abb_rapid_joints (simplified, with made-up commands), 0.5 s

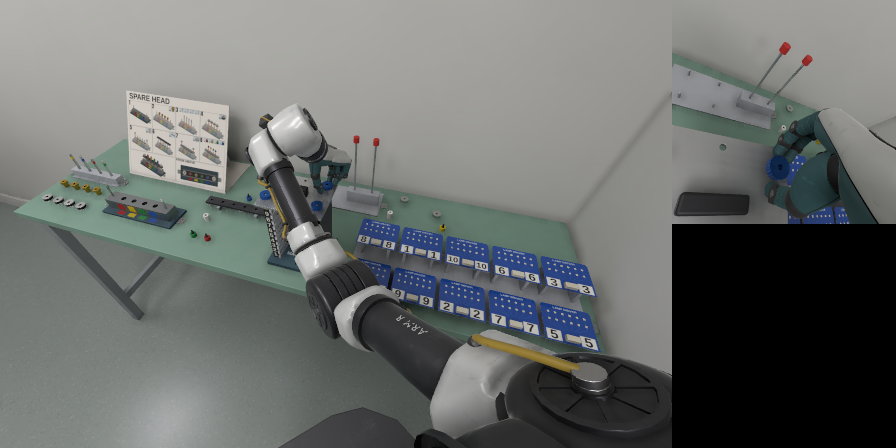R joints 48 -3 68 -36 -98 57, 606 -302 244, 0 0 -100, 40 -92 0, 29, tips 15 24 124, 24 68 126, 7 68 126, -10 42 56, -22 41 51. Torso joints 413. Base. Head -28 45. Camera 68 -41 713, 62 -33 -71, -47 -88 0
MoveAbsJ [48.4,-2.6,68.3,-36.1,-98.4,57.2], v10, fine, tool0;
g_MoveTo 28.7;
Set_thumb [15.4,23.9,124.2];
Set_index [24.3,67.7,125.7];
Set_middle [6.8,67.6,125.5];
Set_ring [-9.6,41.6,56.4];
Set_little [-21.7,41.5,51.1];
Set_torso [412.6];
Set_base [0.0,0.0,0.0];
Set_head [-27.9,45.1];

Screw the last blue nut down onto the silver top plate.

MoveAbsJ [40.7,8.8,88.0,3.3,-91.3,6.7], v400, fine, tool0;
g_MoveTo 33.3;
Set_thumb [15.5,22.9,124.2];
Set_index [23.5,71.0,125.4];
Set_middle [6.7,70.7,125.5];
Set_ring [-9.6,40.3,64.6];
Set_little [-20.7,39.4,57.4];
